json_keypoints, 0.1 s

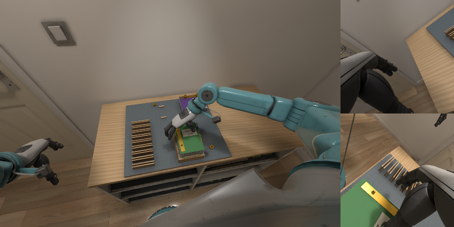R 392 -201 138, -4 -4 -100, 16 99 -5, 96, tips 15 -11 123, 24 103 125, 6 105 125. L 400 237 235, 0 0 -100, -100 0 0, 96, tips 15 12 123, 21 -106 124, 4 -106 125. Base. Head -23 50. Camera 118 -30 664, 59 -25 -77, -39 -92 0
{"right": {"points": [397.4, -195.6, 258.0, 382.9, -258.2, 141.2, 401.9, -143.9, 135.3], "thumb": [15.2, -10.8, 123.4], "index": [23.9, 103.4, 124.8], "middle": [6.4, 105.1, 125.3]}, "left": {"points": [400.7, 237.1, 355.4, 342.3, 237.0, 235.5, 458.3, 237.0, 235.2], "thumb": [15.2, 12.0, 123.1], "index": [21.2, -105.7, 124.2], "middle": [4.1, -106.2, 125.3]}, "base": [0.0, 0.0, 0.000], "head": [-0.405, 0.880]}

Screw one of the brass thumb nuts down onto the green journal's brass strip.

{"right": {"points": [384.7, -222.3, 264.0, 381.0, -275.8, 146.2, 379.2, -178.7, 142.3], "thumb": [15.2, 1.2, 124.4], "index": [23.9, 89.4, 125.8], "middle": [6.4, 93.1, 125.3]}, "left": {"points": [400.5, 236.9, 355.5, 342.2, 236.8, 235.7, 458.2, 236.8, 235.4]}, "base": [-0.1, 0.0, 0.000], "head": [-0.403, 0.880]}
